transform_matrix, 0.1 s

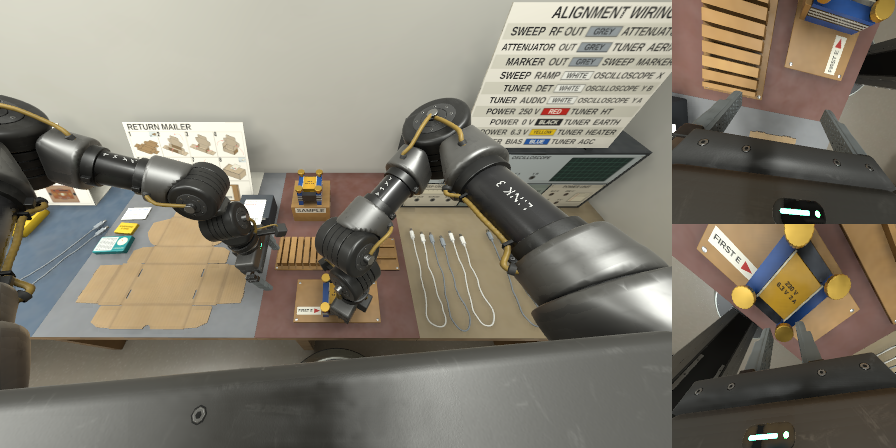R 288 -53 90, 0 0 -100, 81 -58 0, 33. L 404 151 123, -2 -21 -98, -100 8 0, 110. Base. Head -4 54. Camera 123 -6 689, 58 -5 -81, -8 -100 0
right matrix: 0.585 0.811 0.000 0.288 0.811 -0.585 -0.001 -0.053 -0.001 0.000 -1.000 0.090; gripper: 0.033
left matrix: -0.076 -0.997 -0.016 0.404 -0.975 0.078 -0.208 0.151 0.209 -0.001 -0.978 0.123; gripper: 0.110
base: 0.000 0.000 0.000
head: -0.077 0.944

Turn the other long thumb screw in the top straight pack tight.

right matrix: 0.395 0.919 0.000 0.288 0.919 -0.395 -0.001 -0.053 -0.001 0.000 -1.000 0.090
